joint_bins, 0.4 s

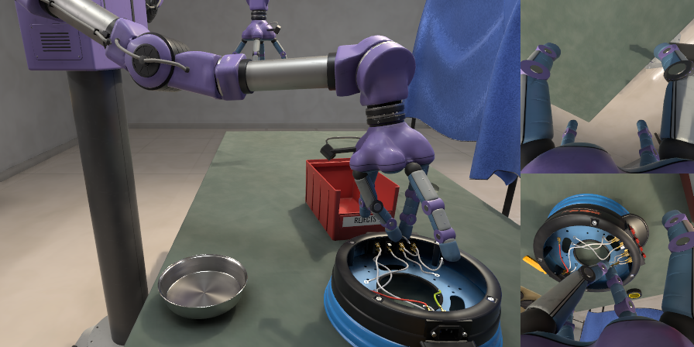R joints 55 14 39 32 -98 0, 798 -462 869, 20 -14 -97, 93 35 14, 0, tips 0 -8 182, 120 0 174, 0 6 182, -121 0 174. L joints -11 129 122 -81 71 -81, 444 406 1091, 0 0 -100, 0 -100 0, 195, tips 0 110 179, 110 0 179, 0 -110 179, -110 0 179. Camera 632 -1030 1152, -12 94 -32, 99 13 0

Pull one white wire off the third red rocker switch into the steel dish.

128 128 133 131 121 131 0 128 128 128 128 128 128 128 128 128 128 128 128 128 128 128 128 128 128 255 128 128 128 128 128 128 128 128 128 128 128 128
